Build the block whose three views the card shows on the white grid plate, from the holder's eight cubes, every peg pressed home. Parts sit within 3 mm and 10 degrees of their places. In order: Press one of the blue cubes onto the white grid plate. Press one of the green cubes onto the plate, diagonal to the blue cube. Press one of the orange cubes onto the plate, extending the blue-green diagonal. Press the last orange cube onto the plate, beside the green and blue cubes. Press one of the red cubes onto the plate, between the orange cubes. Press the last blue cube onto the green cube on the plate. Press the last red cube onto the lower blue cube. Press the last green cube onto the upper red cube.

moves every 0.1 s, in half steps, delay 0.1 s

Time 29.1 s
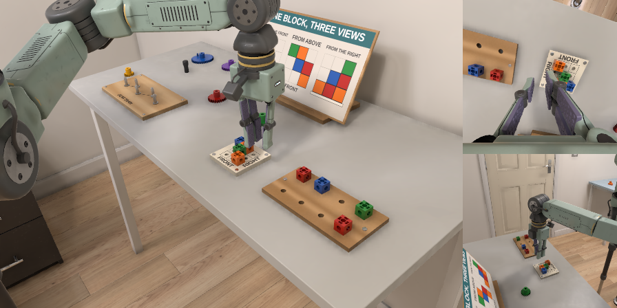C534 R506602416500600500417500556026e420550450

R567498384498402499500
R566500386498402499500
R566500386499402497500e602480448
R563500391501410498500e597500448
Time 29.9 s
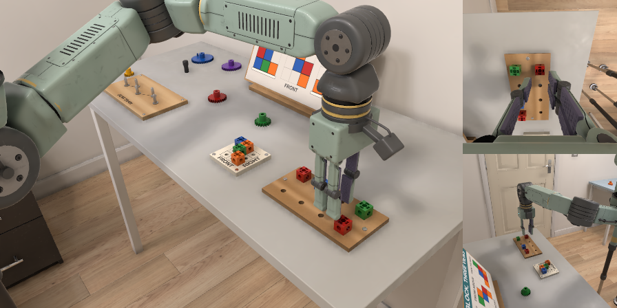C534 R532604370499600500420500440031e462541430

hold
R500500500
R499500502500500500500
R500502500
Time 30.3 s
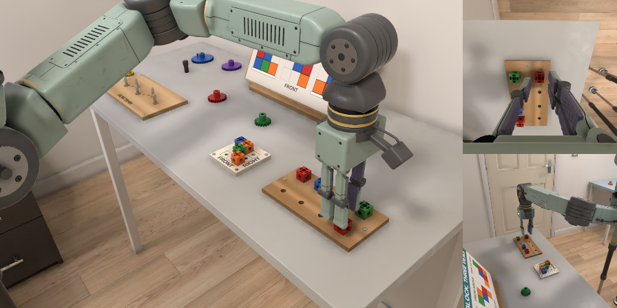C534 R533605369500600500421500439031e465541428

R503512499
R503520499
R500520500
R500512500
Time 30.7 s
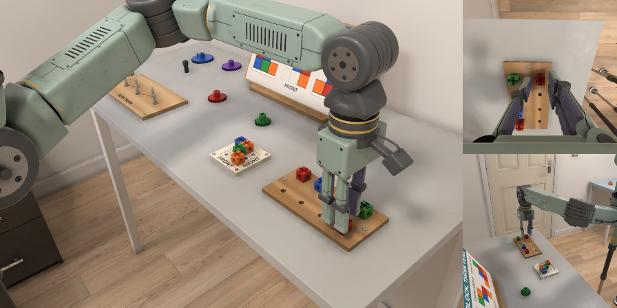C534 R533608368500600500421500439031e465542428

R500506500
hold
R500500500
R500500500500500500469
hold
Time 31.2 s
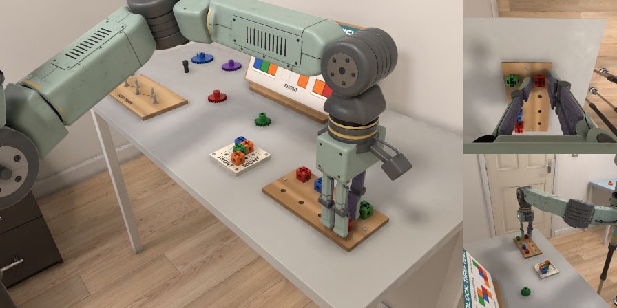C534 R533609368500600500421500439031e466543428

R500500500
hold
hold
hold
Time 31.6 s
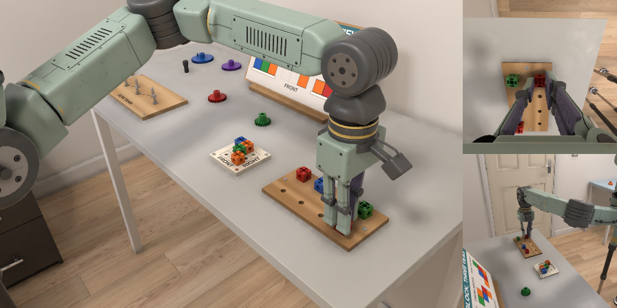C534 R533609368500600500421500439020e466543428

hold
hold
hold
hold
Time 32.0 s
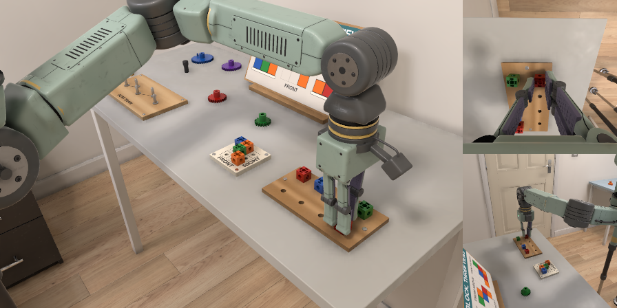C534 R533609368500600500421500439019e466543428

R500490500
R498476503500498500500
R486460520500486500500
R472452541500470500500e461492528
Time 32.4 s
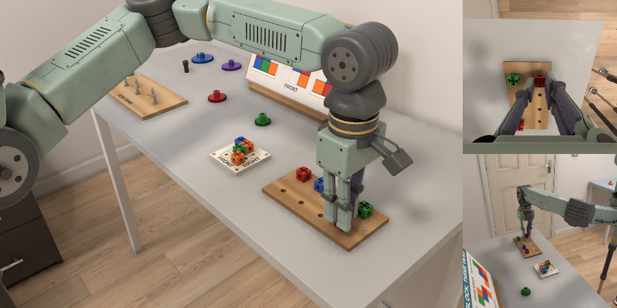C534 R533607369500600500421500439019e465542428

R453464570500444500500e435502548
R439484594499418502500e411492555
R433494604499404502500e401500556
R430496605499402502500e398514552
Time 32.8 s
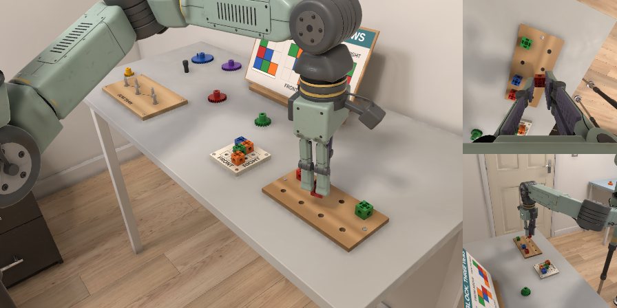C534 R524599383501600500452500412019e451540437

R431500603501404503500
R434502603501406503500
R436502599502410501500
R438502591500420500500e409502514
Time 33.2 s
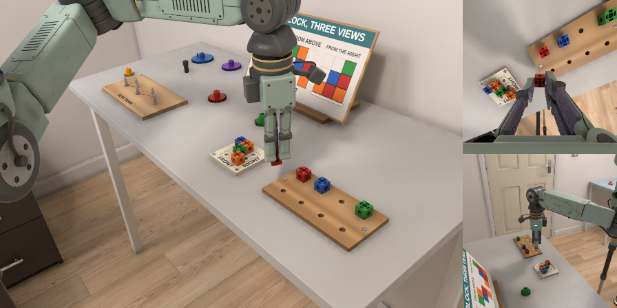C534 R508599406500600500525500403019e427540446

R451510573500448500500e432534518
R469518546499482502500e462534513
R486518524501496503500e483518506
R496512507
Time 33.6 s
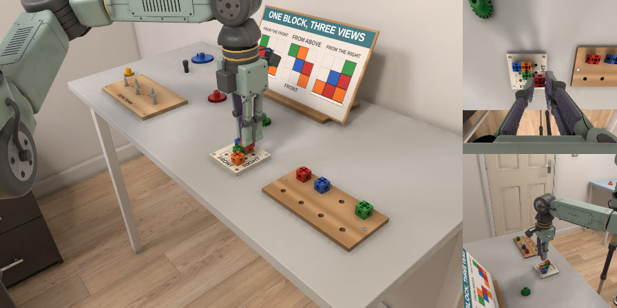C534 R498601422500600499561499420019e411544449

hold
hold
hold
R503510499
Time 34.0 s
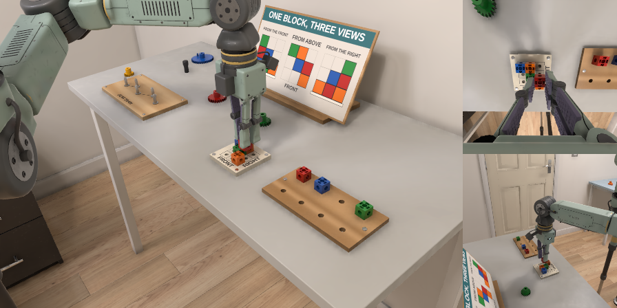C534 R497603423500600500561500421019e411545450

R503520499
R500522500
R499516502
R499510502
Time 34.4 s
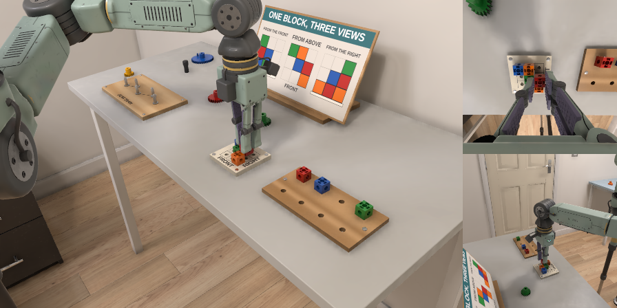C534 R497606423500600500561500420019e411546450

R498506499
R498506499
R499506502
hold
